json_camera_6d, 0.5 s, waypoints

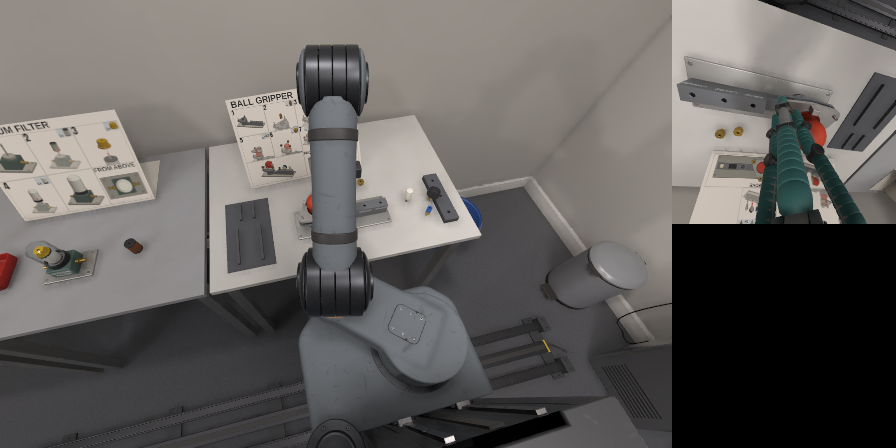R -7 -48 889, 0 52 86, -35 80 -49, 23. Camera 843, 0 -52 -85
{"arm": {"position": [-0.007, -0.048, 0.889], "rotation": [0.938, 0.296, -0.179, -0.346, 0.803, -0.486], "gripper": 0.023}}

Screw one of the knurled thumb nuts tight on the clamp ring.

{"arm": {"position": [-0.007, -0.048, 0.889], "rotation": [0.914, 0.347, -0.210, -0.405, 0.782, -0.473], "gripper": 0.033}}
